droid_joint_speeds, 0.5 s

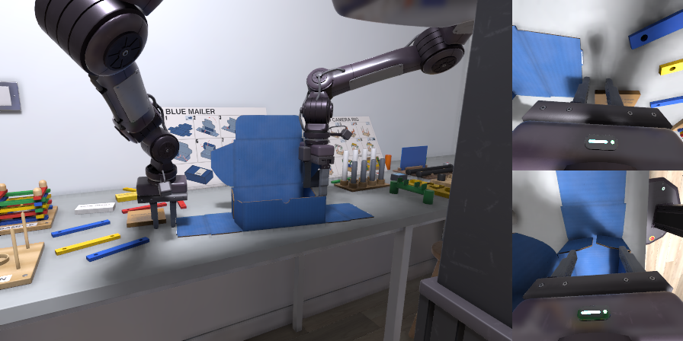R joints 53 18 -85 75 -73 -31 52, 418 -42 82, -1 0 -100, -100 0 1, 80. L joints 7 44 -28 76 -42 -35 66, 451 357 14, 25 -1 -97, 5 100 0, 30. Torso joints 931. Base. Camera -315 376 302, 93 -31 -21, -32 -95 1

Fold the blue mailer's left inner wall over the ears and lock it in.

[0.00, 0.01, 0.00, 0.01, 0.00, 0.00, 0.00, 0.26, -0.01, 0.00, 0.01, 0.05, -0.02, -0.04, 0.04, 0.72, 0.000, 0.000, 0.000, 0.000]
